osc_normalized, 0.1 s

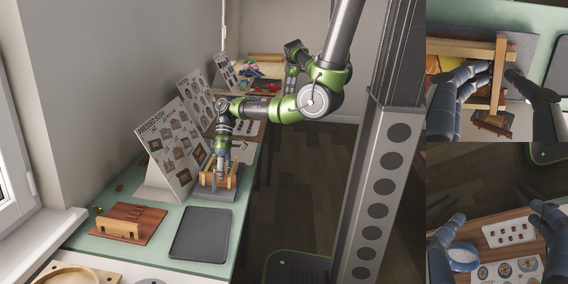R 197 -540 1012, 0 0 -100, 16 99 0, 92, tips 0 -55 145, 12 54 147, -12 54 147. L 407 118 868, -1 1 -100, -3 100 1, 21, tips 0 19 146, 12 -21 147, -12 -18 147. Base. Camera 198 1061 1428, 23 -88 -41, -97 -25 0

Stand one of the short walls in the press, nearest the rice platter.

[0.000, 0.000, 0.000, 0.000, 0.000, 0.000, -0.46, 0.000, 0.000, 0.000, 0.000, 0.000, 0.000, 0.000, 0.000, 0.000, 0.002, 0.001, 0.074, 0.000, 0.000, 0.000, 0.67, 0.000, 0.000, 0.000, 0.000, 0.000, 0.000, 0.000, 0.000, 0.000, 0.000, 0.000, 0.000]
